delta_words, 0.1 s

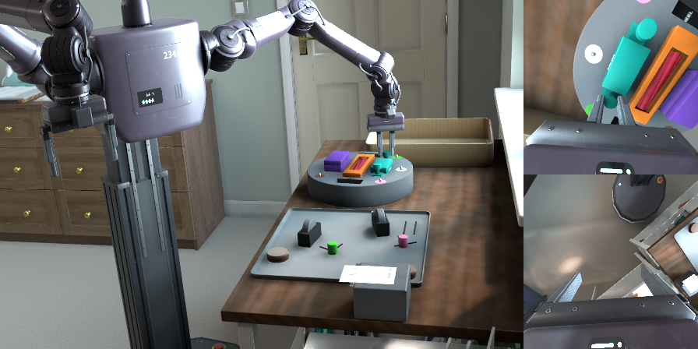R -379 378 1243, 0 100 0, 81 0 59, 110. L 336 671 2044, -1 100 0, -100 -1 6, 23. Base. Camera 778, -3 33 94, 100 9 0

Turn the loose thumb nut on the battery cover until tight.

R left 1 tipaway 0 L left 1 up 1 tipaway 0 open 15 B500500500
